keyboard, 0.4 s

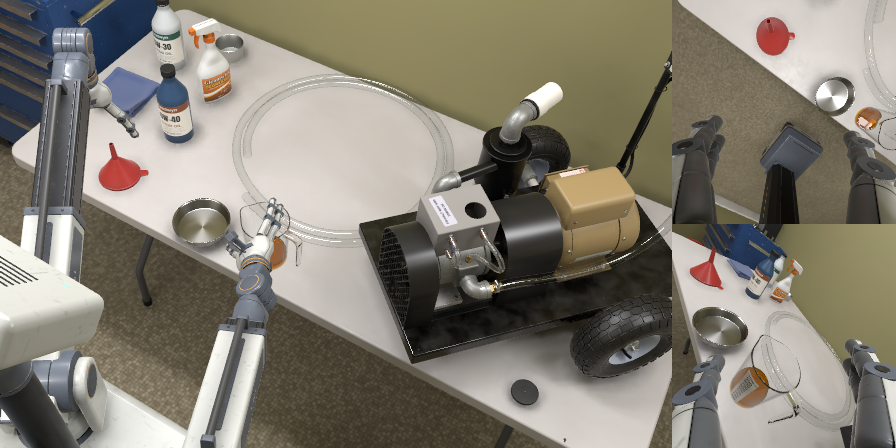R -139 1327 1033, -11 32 94, 71 -64 30, 126, tips 0 -75 146, 12 74 147, -12 74 147. L -487 1200 1191, 1 100 0, 100 0 4, 126, tips 0 75 145, 12 -74 147, -12 -74 147. Camera 1554, 3 79 62, 100 -4 0

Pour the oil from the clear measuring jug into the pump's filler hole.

R> a21 f23 i7 e23 j14
